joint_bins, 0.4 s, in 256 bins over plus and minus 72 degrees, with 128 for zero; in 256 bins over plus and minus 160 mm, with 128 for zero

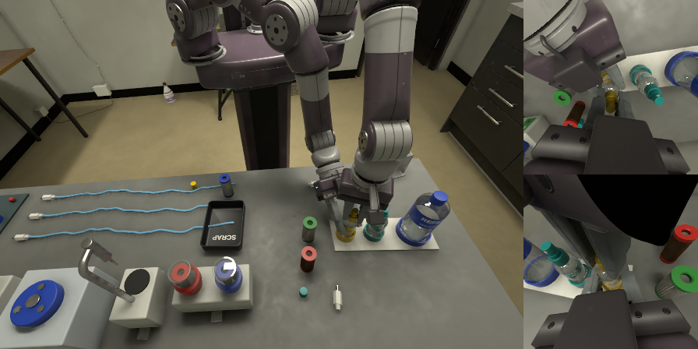R joints -42 61 41 64 43 -47 -12, 535 86 55, 84 8 -54, 11 -99 1, 33. L joints -12 53 24 64 1 38 160, 537 87 104, 0 -1 -100, 52 86 -1, 21. Torso joints 799. Base. Camera 793 -141 596, -66 7 -75, 19 98 -7

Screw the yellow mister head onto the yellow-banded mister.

128 128 128 128 127 128 129 64 128 127 128 128 128 129 128 0 128 128 128 128
